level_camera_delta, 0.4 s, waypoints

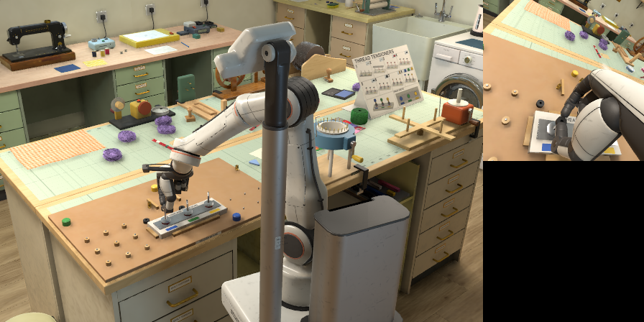R -246 951 1554, -12 99 -4, -30 0 95, 5, tips 25 47 155, 26 82 158, 9 64 89, -15 61 79, -31 59 72. Base. Camera 1042, 0 45 89, 100 0 0

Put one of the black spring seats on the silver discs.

R500532500500501500495t501511496i501491495m500500500r500500500l501500501 B500500500
